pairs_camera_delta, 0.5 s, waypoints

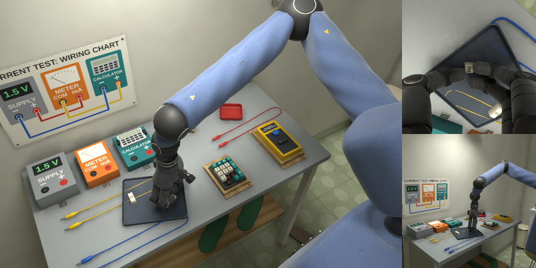R -96 196 1092, -1 67 74, -52 63 -58, 5, tips 0 -16 159, 15 15 160, -15 9 160. Camera 954, 1 -68 -74

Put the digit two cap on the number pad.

position x=+25 y=-29 z=-18 rotation rx=-0.1 ry=+2.9 rz=+3.2 grip=-5 thumb thumb_x=+0 thumb_y=+3 thumb_z=-2 index index_x=+0 index_y=-3 index_z=-1 middle middle_x=+0 middle_y=+1 middle_z=+0
